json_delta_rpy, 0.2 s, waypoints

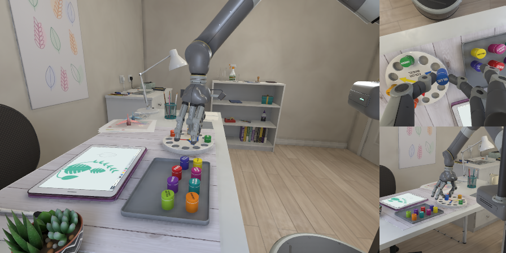R 626 133 99, -1 5 -100, -12 99 5, 24, tips 0 -26 175, 30 94 176, 0 22 177, -30 94 177. Base. Camera 323 730 323, 46 -84 -30, -87 -49 3

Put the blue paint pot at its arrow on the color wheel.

{"arm": {"position": {"x": 1.8, "y": -17.7, "z": -6.1}, "rotation": {"roll": 0.0, "pitch": 0.0, "yaw": -1.0}, "grip": 0.06, "thumb": {"thumb_x": 0.0, "thumb_y": 12.0, "thumb_z": -4.0}, "index": {"index_x": 0.0, "index_y": 0.0, "index_z": -0.3}, "middle": {"middle_x": 0.0, "middle_y": -18.6, "middle_z": -7.0}, "ring": {"ring_x": 0.0, "ring_y": 0.7, "ring_z": 0.0}}}
